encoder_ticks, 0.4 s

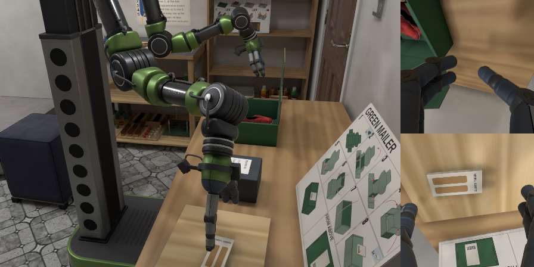R joints 40 28 69 -33 -73 -115, 516 -645 899, 8 -1 -100, 16 99 0, 126, tips 0 -75 145, 12 74 146, -12 74 146. L joints 6 4 110 -14 -85 -102, 572 233 957, 34 -40 -85, 28 91 -31, 27, tips 0 23 146, 12 -21 146, -12 -21 147. Torso joints 695. Base. Camera 581 -1217 1378, -17 88 -44, 98 18 -1
2498,2363,2831,1674,1216,734,126,0,-75,145,12,74,146,-12,74,146,2111,2097,3294,1893,1081,890,27,0,23,146,12,-21,146,-12,-21,147,695,0,0,2048

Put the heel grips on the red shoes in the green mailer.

2515,2389,2752,1667,1268,759,126,0,-75,145,12,74,147,-12,73,146,2111,2097,3294,1893,1081,890,27,0,23,146,12,-22,147,-12,-22,147,695,0,0,2048
